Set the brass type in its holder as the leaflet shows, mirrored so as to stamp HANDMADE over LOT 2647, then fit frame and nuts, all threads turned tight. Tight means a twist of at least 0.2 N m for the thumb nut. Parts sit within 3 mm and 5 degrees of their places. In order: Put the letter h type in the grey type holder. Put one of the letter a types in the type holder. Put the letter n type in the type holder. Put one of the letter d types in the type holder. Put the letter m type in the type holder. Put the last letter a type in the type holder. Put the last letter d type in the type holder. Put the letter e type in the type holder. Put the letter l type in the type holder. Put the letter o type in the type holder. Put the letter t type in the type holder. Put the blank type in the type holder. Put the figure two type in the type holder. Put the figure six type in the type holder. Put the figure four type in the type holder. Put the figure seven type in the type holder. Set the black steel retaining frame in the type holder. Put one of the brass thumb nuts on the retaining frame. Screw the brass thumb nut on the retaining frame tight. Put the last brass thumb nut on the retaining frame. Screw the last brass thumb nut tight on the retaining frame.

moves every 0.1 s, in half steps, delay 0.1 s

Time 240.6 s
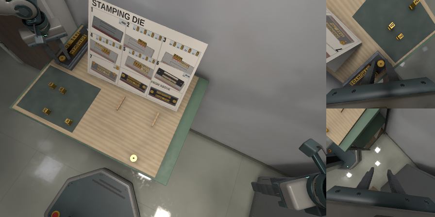C569 R585631241500600500598500518050e588575156 L411668362500600500427500432032e338574326

L499498499500342500500e509494503
L499498499500342500500
L499498499500344500500e509494503
L499498499500344500500
L499498499500344500500e509492503
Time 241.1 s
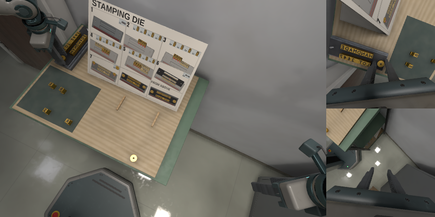C569 R585631241500600500598500518050e588575156 L411668362500600500525500403032e338573326

L497500497500342500500
L499498499500342500500
L499498499500342497500e504496501
L499498499500342497500
L499498499500342500500
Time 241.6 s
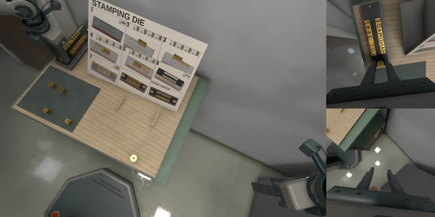C569 R585631241500600500598500518050e588575156 L411668362500600500594500466032e338572326

L497500497500342500500e509494503
L499498499500342500500
L499498499500342500500
L499498499500344497500e504496501
L499498499500344497500
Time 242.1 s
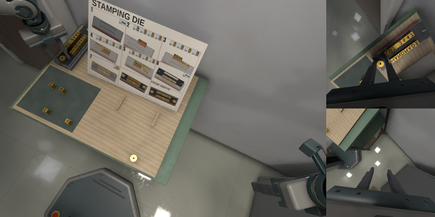C569 R585631241500600500598500518050e588575156 L411668362500600500567500574032e339571327

L499498499501350499500
L497498497500390500500
L497500497500444500468
L499500499500520500500e504498501
L499500499500584500500
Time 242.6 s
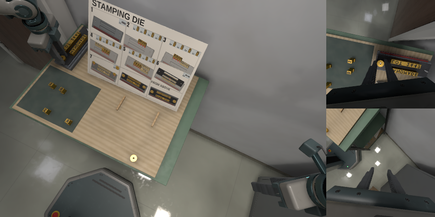C569 R585631241500600500598500518050e588575156 L411668362500600500511500599023e339571326

L499498499500628500500
L499500499500648500500e506504503
L497500500500654500500
L497500500500656500500
L499500501500658500500e506506503
